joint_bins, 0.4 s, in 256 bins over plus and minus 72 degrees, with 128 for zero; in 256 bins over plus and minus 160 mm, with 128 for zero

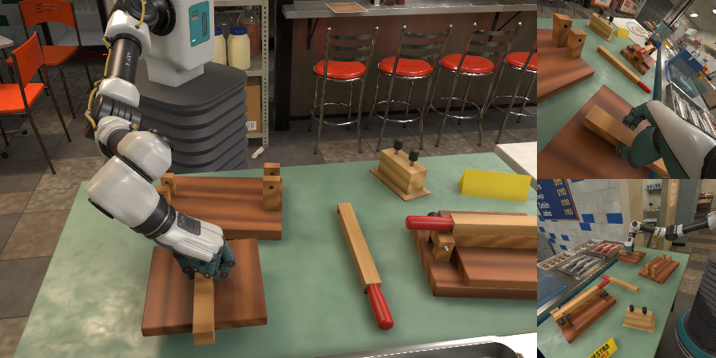R joints 48 50 56 68 -91 -59, 512 -564 926, 0 0 -100, 79 62 0, 24, tips 15 28 124, 24 67 125, 6 67 125, -10 41 58, -21 40 53. Torso joints 319. Base. Camera 875 -953 1479, -42 71 -57, 86 52 0

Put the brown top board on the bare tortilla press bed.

138 129 131 126 118 134 25 128 128 128 128 128 128 128 128 128 128 128 127 127 129 127 128 128 128 128
